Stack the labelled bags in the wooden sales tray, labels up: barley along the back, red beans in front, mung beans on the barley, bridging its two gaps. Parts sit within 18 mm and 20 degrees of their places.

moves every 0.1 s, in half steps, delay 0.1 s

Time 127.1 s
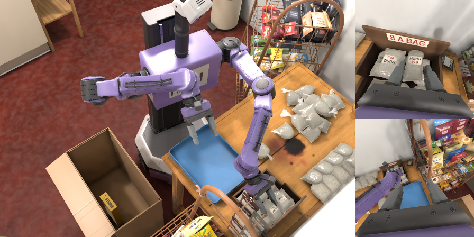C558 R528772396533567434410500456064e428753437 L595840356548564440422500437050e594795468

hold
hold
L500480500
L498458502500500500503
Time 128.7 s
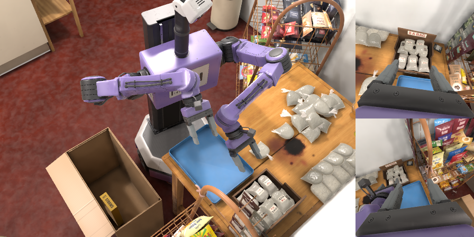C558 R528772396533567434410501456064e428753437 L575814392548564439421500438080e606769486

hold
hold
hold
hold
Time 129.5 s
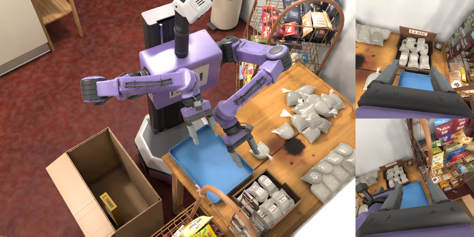C558 R528772396533567434410500456064e428753437 L574813395548564440422500438080e606768487

hold
hold
hold
hold
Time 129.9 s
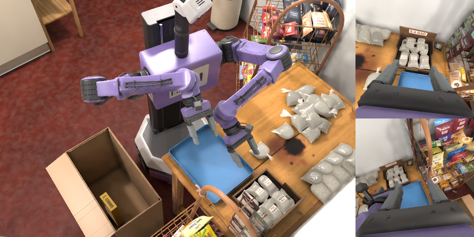C558 R528772396533567434410500456064e428753437 L574813395548564440422500438080e606768487

done
